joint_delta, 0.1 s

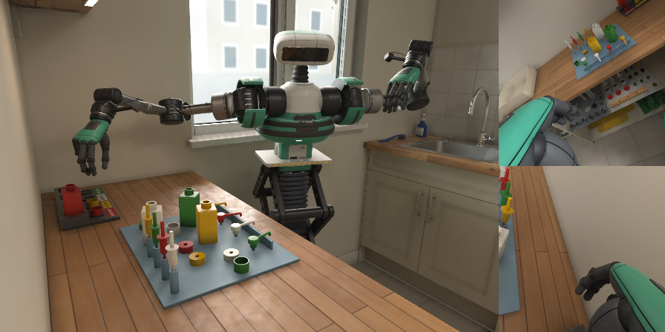R joints 115 117 -94 87 83 -67 -6, 295 -712 184, 0 -1 -100, 91 -41 1, 47, tips 15 16 124, 24 78 125, 6 78 125, -10 40 63, -21 39 58. L joints 114 91 -70 129 127 -84 -15, 298 236 337, 0 0 -100, -46 89 0, 96, tips 15 12 123, 21 -106 124, 4 -106 125, -13 -107 122, -28 -104 102. Torso joints 299. Base. Camera 1295 -510 438, -94 23 -26, 24 97 0

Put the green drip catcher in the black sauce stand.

R489479490572468504608501t500501500i500500500m500500500r500500501l500500501 L501501501500501500500500 B500500500
